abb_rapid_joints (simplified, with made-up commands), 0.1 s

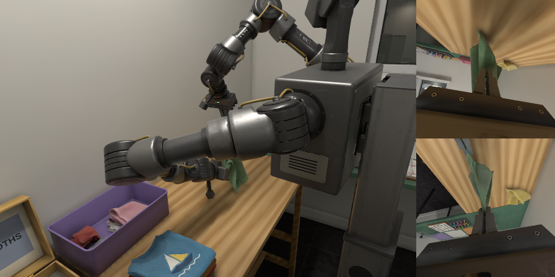R joints 135 -13 -125 102 -66 40 -86, 450 -73 322, 3 -41 -91, 100 8 -1, 3. L joints 75 34 -119 119 3 -14 65, 419 -3 119, 15 -86 -49, 98 18 0, 4. Torso joints 758. Base. Camera -161 784 662, 59 -71 -37, -78 -63 -4
T_ROB_R: MoveAbsJ [134.7,-12.8,-125.4,102.2,-65.7,40.3,-85.6], v10, fine, tool0;
T_ROB_R: g_MoveTo 3.0;
T_ROB_L: MoveAbsJ [75.1,34.4,-119.3,118.8,2.6,-13.8,65.1], v10, fine, tool0;
T_ROB_L: g_MoveTo 4.1;
Set_torso [758.3];
Set_base [0.0,0.0,0.0];

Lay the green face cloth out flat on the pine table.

T_ROB_R: MoveAbsJ [134.7,-13.0,-125.4,102.2,-66.0,40.1,-85.5], v10, fine, tool0;
T_ROB_R: g_MoveTo 4.4;
T_ROB_L: MoveAbsJ [73.5,34.8,-119.2,118.1,4.3,-13.1,63.5], v80, fine, tool0;
T_ROB_L: g_MoveTo 26.9;
